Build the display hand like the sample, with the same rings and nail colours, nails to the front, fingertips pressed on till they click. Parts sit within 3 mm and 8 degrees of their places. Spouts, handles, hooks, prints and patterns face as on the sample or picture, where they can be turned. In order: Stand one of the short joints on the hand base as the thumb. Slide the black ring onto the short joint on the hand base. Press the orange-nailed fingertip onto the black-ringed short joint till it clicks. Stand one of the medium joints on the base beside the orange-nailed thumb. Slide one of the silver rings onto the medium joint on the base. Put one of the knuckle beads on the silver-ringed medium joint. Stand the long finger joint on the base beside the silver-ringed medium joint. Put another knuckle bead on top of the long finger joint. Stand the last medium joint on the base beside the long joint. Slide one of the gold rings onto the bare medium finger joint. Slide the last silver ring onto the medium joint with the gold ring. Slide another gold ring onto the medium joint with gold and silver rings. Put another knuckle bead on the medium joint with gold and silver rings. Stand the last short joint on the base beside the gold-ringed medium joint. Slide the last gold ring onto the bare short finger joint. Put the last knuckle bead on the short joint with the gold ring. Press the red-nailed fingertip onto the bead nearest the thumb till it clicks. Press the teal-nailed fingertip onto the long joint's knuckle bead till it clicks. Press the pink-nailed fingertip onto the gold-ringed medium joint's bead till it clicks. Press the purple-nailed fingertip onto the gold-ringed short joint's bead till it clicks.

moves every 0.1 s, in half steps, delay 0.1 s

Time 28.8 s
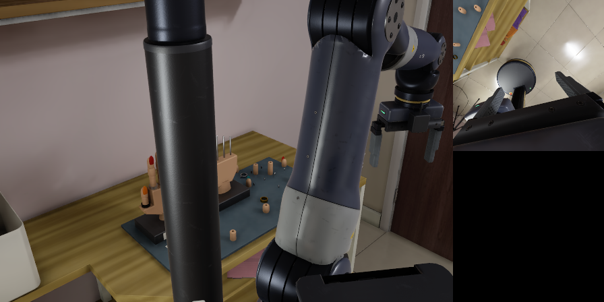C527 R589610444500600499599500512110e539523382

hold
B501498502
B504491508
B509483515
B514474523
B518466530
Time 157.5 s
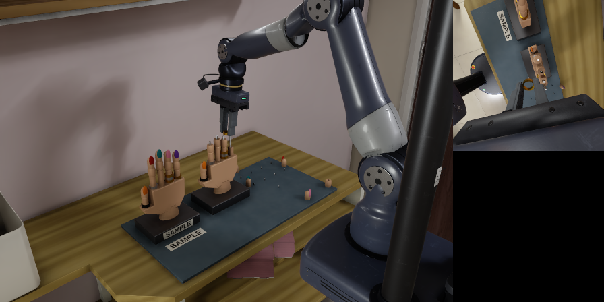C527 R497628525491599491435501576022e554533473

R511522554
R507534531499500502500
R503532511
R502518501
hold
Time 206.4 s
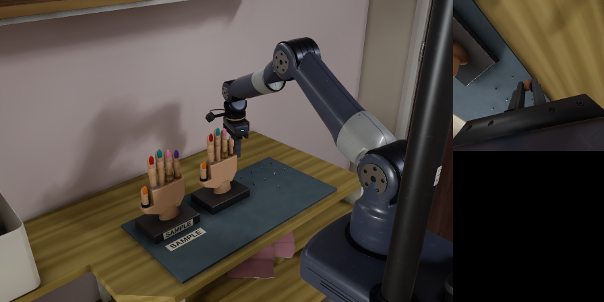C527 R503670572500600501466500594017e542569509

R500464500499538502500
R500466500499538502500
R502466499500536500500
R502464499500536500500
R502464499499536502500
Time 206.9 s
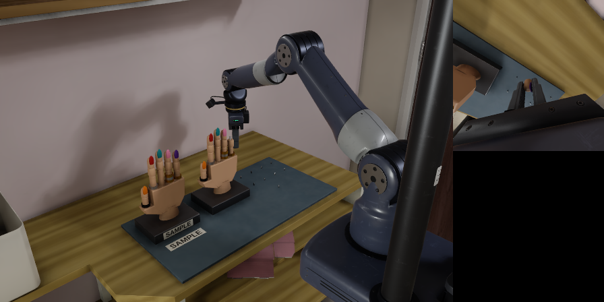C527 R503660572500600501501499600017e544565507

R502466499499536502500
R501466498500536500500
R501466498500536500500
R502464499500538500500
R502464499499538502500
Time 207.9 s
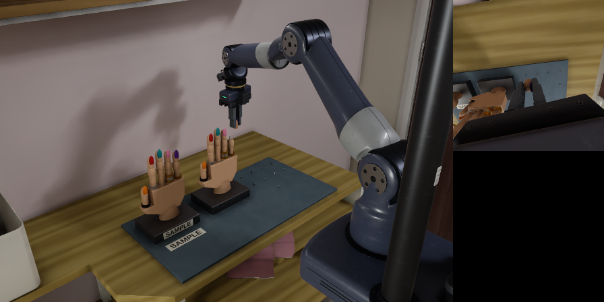C527 R503642573499600501566500576017e546558502

R500468492499538502500
R500470485500536500500
R500474477500536500500
R499476473499536502500
R499480471499536502500
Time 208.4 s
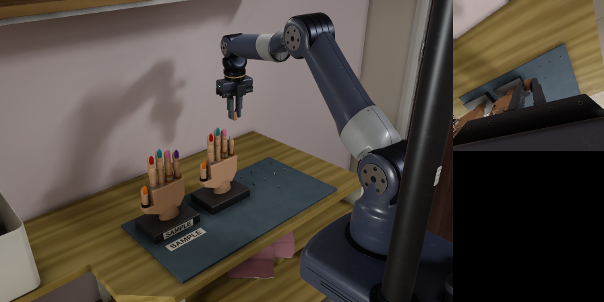C527 R503634570499600502588500548017e548553499

R497484470499536502500
R498486468499536502500
R498486468499538502500
R498486468499536502500
R498488467498536501500
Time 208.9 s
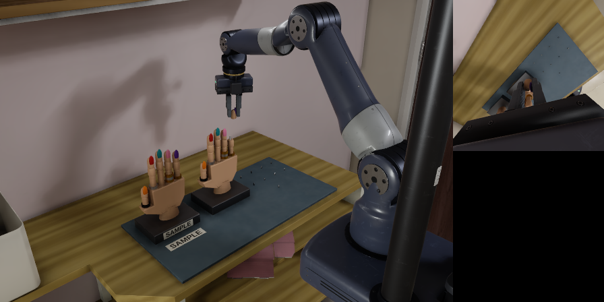C527 R502629562498600502599502514017e549546493

R498490467498538501500
R498490467499538502500
R498490467500536500500
R498492467500536500500
R496494466499536502500
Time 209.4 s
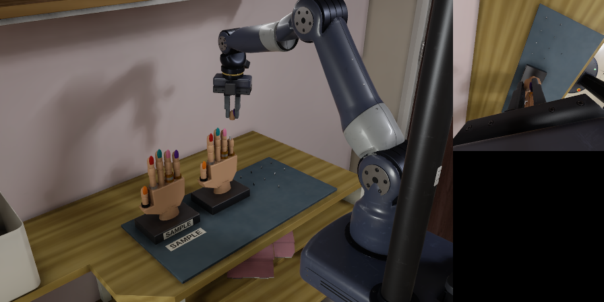C527 R501627553498600502598503479017e550541486

R496492466499536502500
R499494465499538502500
R498496467499538502500
R496500466498536501500
R498504468498536501500
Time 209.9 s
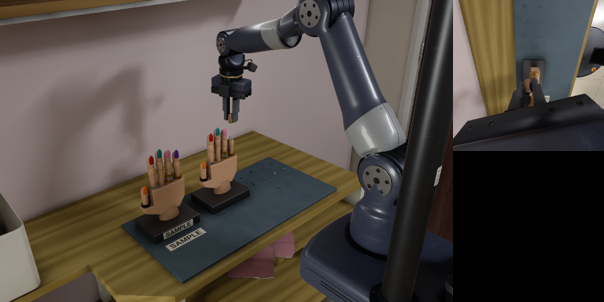C527 R500626544497600503584504446017e552537480

R499512473499534502500
R499516481499530502500
R501510490499518502500
hold
hold
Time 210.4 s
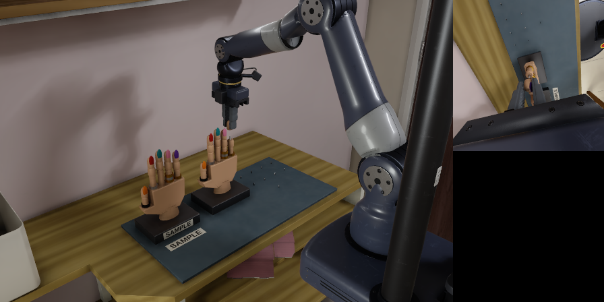C527 R499629538497600503566504425017e552535477

R502500501500500500500
R502502501500502500500
R502516501500504500500
R502532501500506500500
R502530501
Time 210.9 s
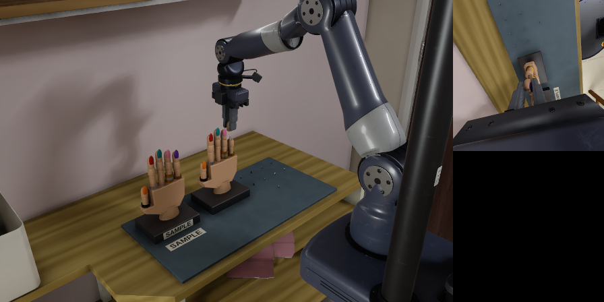C527 R499630538497600503565504424017e551536478

R502520499
R502518499
R502520499
R502524501
R502528501
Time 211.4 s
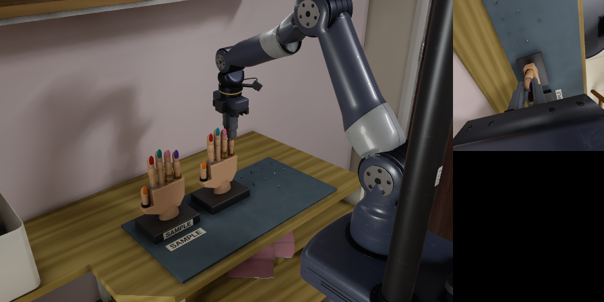C527 R499636538497600503563505423017e550537479

hold
R502520501
hold
hold
R502508501
R502498499
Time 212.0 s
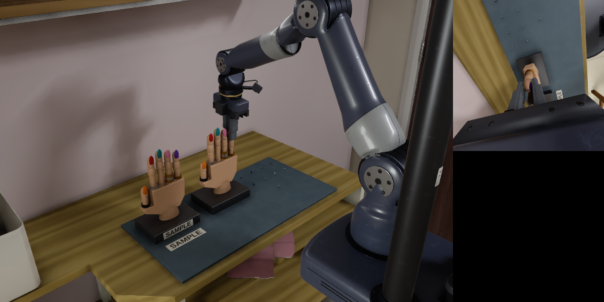C527 R499637538496600504563505423017e550537480

R502496499
hold
hold
R502496501500500500510
hold
hold
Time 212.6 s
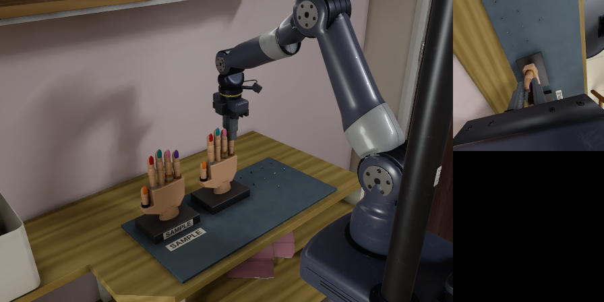C527 R499637538497600503563504423022e550537480

hold
R501488498
R501468498
R503440497500500500540
R504416493500500500540
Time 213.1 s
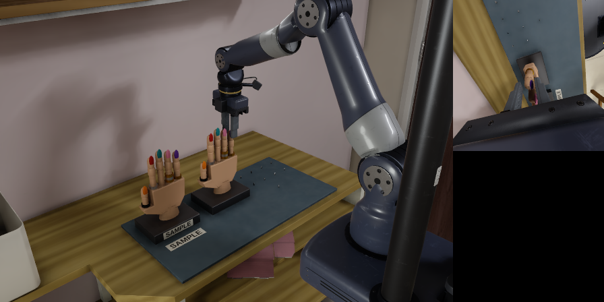C527 R499634538497600503563504423027e551537479

R508404477500500500540
R512404455500500500540
R514422439500500500540
R514450431500500500540
R515472436498500499540
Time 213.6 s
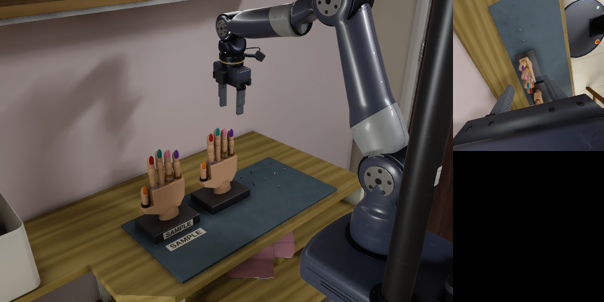C527 R501611529497600504563505423068e558529467

R513486450498500499533
R509494467
hold
hold
hold
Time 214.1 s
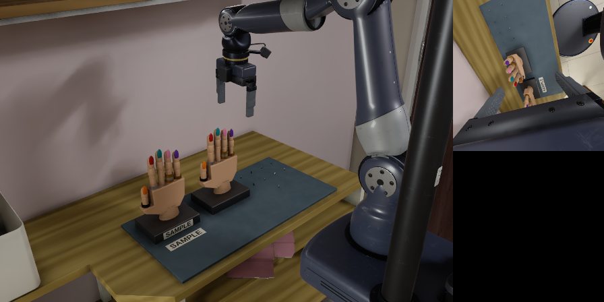C527 R503606518497600503563504423110e564525459

R502500501
hold
hold
hold
hold
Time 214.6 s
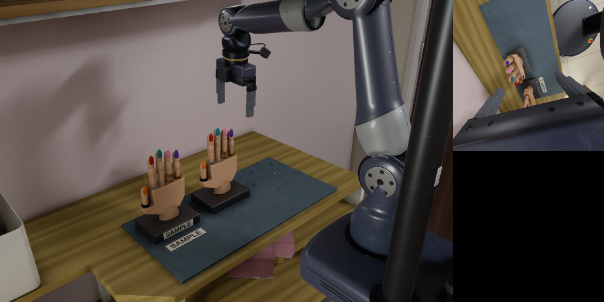C527 R503607518497600503563504423110e564525460

hold
hold
hold
hold
hold
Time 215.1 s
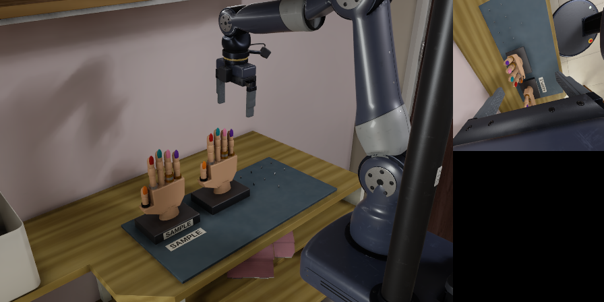C527 R503607518497600503563504423110e564525460

done
